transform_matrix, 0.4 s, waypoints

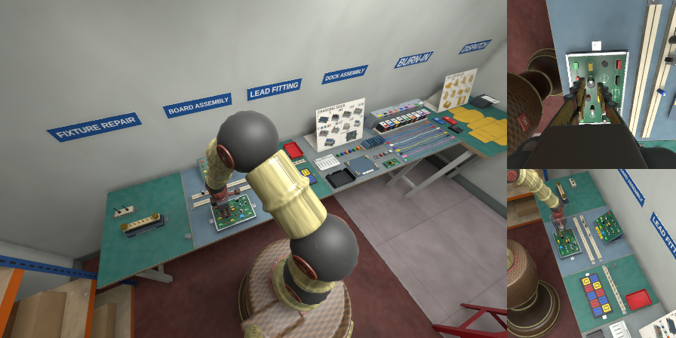R 446 130 887, 0 -1 -100, 100 -6 0, 24. Base. Camera 45 161 1745, 55 -27 -79, -43 -90 0
matrix: 0.057 0.998 -0.001 0.446 0.998 -0.057 -0.005 0.130 -0.005 0.000 -1.000 0.887; gripper: 0.024
base: 0.000 0.000 0.000

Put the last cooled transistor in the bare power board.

matrix: 0.057 0.998 -0.004 0.592 0.998 -0.057 -0.006 0.154 -0.007 -0.004 -1.000 0.906; gripper: 0.021
